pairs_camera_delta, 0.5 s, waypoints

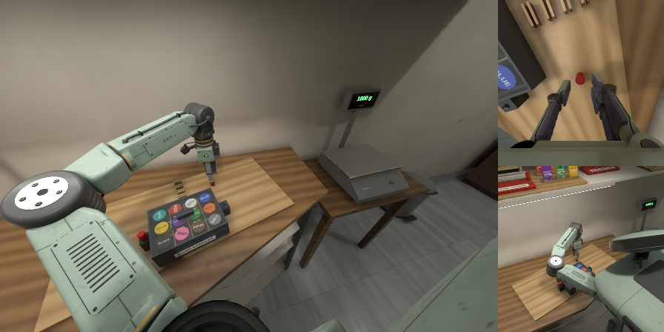R -154 33 673, 0 77 64, -16 -63 76, 36. Base. Camera 1349, 0 -77 -64

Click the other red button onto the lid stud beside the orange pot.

position x=+0 y=+26 z=+20 rotation rx=+0.1 ry=+0.0 rz=-0.1
